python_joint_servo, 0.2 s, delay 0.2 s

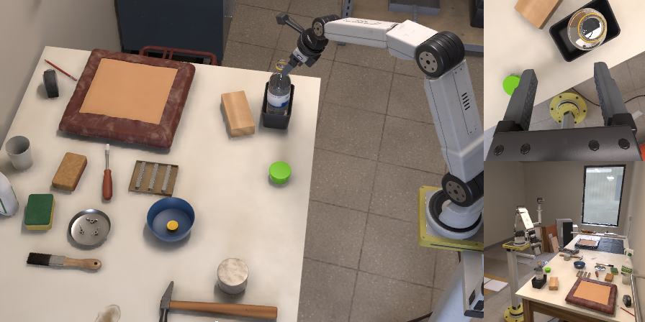R joints 42 27 93 15 36 -30, 544 -354 261, 41 -16 -90, -39 -92 -1, 53. Camera 521 1009 1626, 6 -60 -80, -99 -14 2
arm.servo_j([0.737, 0.475, 1.622, 0.268, 0.635, -0.518])
arm.gripper.move(0.053)

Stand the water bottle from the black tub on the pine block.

arm.servo_j([0.768, 0.573, 1.500, 0.228, 0.642, -0.465])
arm.gripper.move(0.050)
